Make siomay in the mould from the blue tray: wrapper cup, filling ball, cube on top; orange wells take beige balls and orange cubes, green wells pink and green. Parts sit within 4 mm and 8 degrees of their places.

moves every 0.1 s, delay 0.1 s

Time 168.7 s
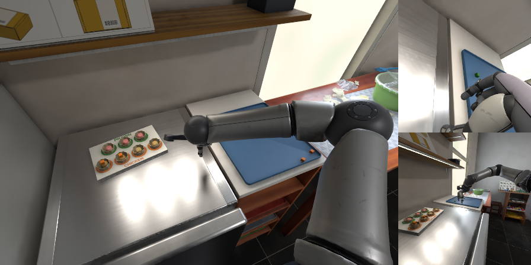C545 R506620355500600500532500595029t513510605i512568605m505537562r492534555e565553309

R574501498499520499500
R574501499500520499500
R574501499500520499500
R574501499500520500500
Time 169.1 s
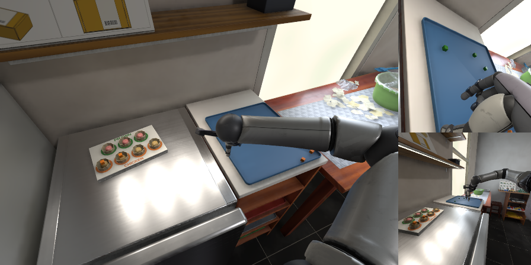C545 R533620355500600500554500584029t513510605i512568605m505537562r492534555e585561296

R574502499500520500500
R574502500500519499500
R574502500500520499500
R574502499499520499500
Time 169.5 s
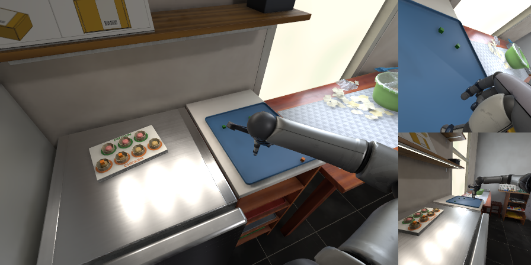C545 R557621355500600500571500571029t513510605i512568605m505537562r492534555e595573285

R574502499499520499500e513531472
R573503499500519499500e510525474
R571505499500518499500
R561509499500514499500
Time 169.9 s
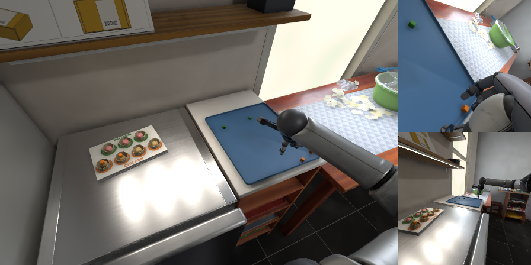C545 R578622355500600500583500556029t513510605i512568605m505537562r492534555e598580278

R547511499500509499500
R529509499
hold
R505502500
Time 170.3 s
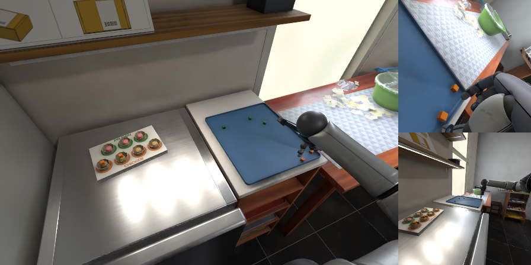C545 R593625355500600500588500547029t513510605i512568605m505537562r492534555e599585273

hold
R500500500500500500500
hold
R498501499t500505500i500496500
R497511499t500512500i500488500
